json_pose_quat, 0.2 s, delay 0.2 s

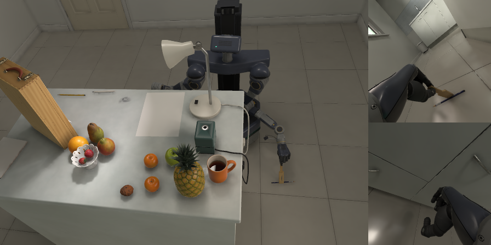R 315 -469 470, 0 0 -100, 97 -26 0, 27, tips 16 18 107, 16 76 108, 6 43 74, -10 40 66, -21 39 60. L 413 390 155, 45 8 -89, -88 -16 -45, 0, tips 16 -37 125, 16 -52 126, 6 -45 62, -10 -43 56, -22 -42 51. Camera 1545 95 1955, -62 -19 -76, -15 98 -13
{"right": {"position": [0.315, -0.469, 0.470], "rotation": [0.001, 0.793, 0.609, 0.000], "gripper": 0.027, "thumb": [0.016, 0.018, 0.107], "index": [0.016, 0.076, 0.108], "middle": [0.006, 0.043, 0.074], "ring": [-0.010, 0.040, 0.066], "little": [-0.021, 0.039, 0.060]}, "left": {"position": [0.413, 0.390, 0.155], "rotation": [0.179, -0.747, 0.622, -0.150], "gripper": 0.000, "thumb": [0.016, -0.037, 0.125], "index": [0.016, -0.052, 0.126], "middle": [0.006, -0.045, 0.062], "ring": [-0.010, -0.043, 0.056], "little": [-0.022, -0.042, 0.051]}}

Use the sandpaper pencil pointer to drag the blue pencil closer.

{"right": {"index": [0.016, 0.075, 0.108]}, "left": {"position": [0.422, 0.391, 0.164], "rotation": [0.179, -0.748, 0.622, -0.150], "thumb": [0.018, -0.050, 0.121], "index": [0.019, -0.040, 0.121], "ring": [-0.010, -0.044, 0.055]}}
